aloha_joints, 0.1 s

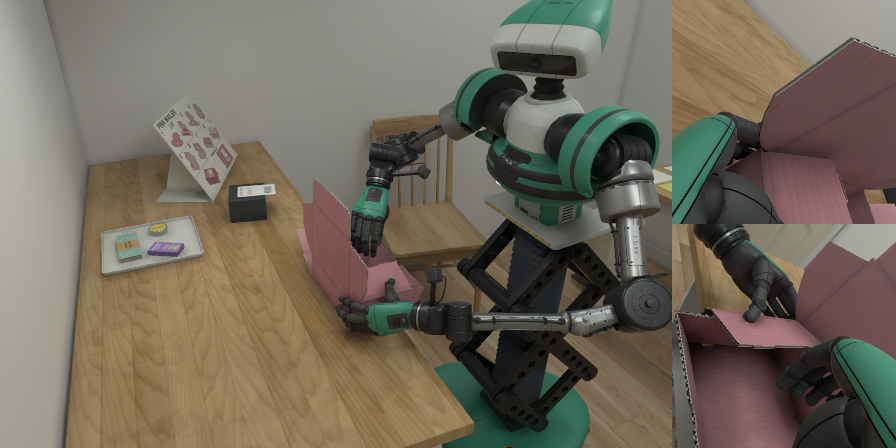R joints 44 40 -46 122 52 -68 9, 447 -29 961, 10 8 -99, 62 78 13, 54, tips 15 13 125, 21 82 126, 4 83 125, -12 83 122, -28 85 109. L joints 18 42 -28 97 109 -28 25, 529 98 930, 3 -99 -13, -98 -6 18, 96, tips 14 19 119, 21 -97 126, 4 -107 125, -13 -107 122, -28 -105 102. Torso joints 281. Base. Camera 907 962 1605, -30 -83 -47, -93 36 -2
[0.319, 0.735, -0.488, 1.685, 1.904, -0.485, 0.433, 1.00, 0.014, 0.019, 0.119, 0.021, -0.097, 0.126, 0.004, -0.107, 0.125, -0.013, -0.107, 0.122, -0.028, -0.105, 0.102, 0.777, 0.703, -0.809, 2.122, 0.907, -1.192, 0.154, 0.56, 0.015, 0.013, 0.125, 0.021, 0.082, 0.126, 0.004, 0.083, 0.125, -0.012, 0.083, 0.122, -0.028, 0.085, 0.109, 0.281, 0.000, 0.000, 0.000]

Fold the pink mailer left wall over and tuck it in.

[0.310, 0.720, -0.481, 1.673, 1.909, -0.488, 0.395, 0.94, 0.001, 0.015, 0.119, 0.020, -0.095, 0.127, 0.004, -0.107, 0.125, -0.013, -0.107, 0.121, -0.027, -0.104, 0.102, 0.706, 0.685, -0.837, 2.260, 0.647, -1.258, 0.431, 0.43, 0.015, 0.019, 0.124, 0.021, 0.077, 0.125, 0.004, 0.079, 0.125, -0.012, 0.082, 0.122, -0.028, 0.084, 0.109, 0.281, 0.000, 0.000, 0.000]
